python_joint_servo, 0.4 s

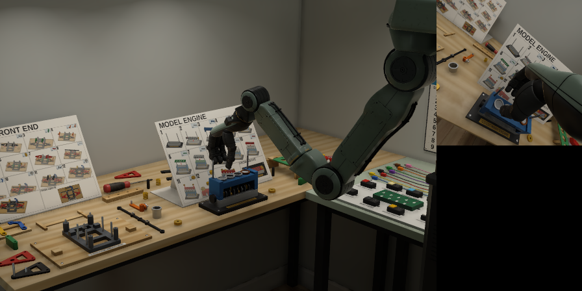R joints -11 25 107 -6 -94 9, 684 118 981, 2 1 -100, 100 0 2, 38, tips 19 28 149, 28 85 149, 5 85 150, -16 85 146. Torso joints 645. Base. Camera -859 1422 1648, 74 -61 -29, -64 -77 0
arm.servo_j([-0.197, 0.440, 1.864, -0.109, -1.648, 0.153])
arm.gripper.move(0.038)
arm.move_thumb(0.019, 0.028, 0.149)
arm.move_index(0.028, 0.085, 0.149)
arm.move_middle(0.005, 0.085, 0.150)
arm.move_ring(-0.016, 0.085, 0.146)
torso.move(0.645)
base.move(0.000, 0.000, 0.000)

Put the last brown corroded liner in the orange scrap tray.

arm.servo_j([-0.199, 0.495, 1.894, -0.115, -1.739, 0.141])
arm.move_thumb(0.020, 0.027, 0.149)
arm.move_ring(-0.016, 0.085, 0.145)
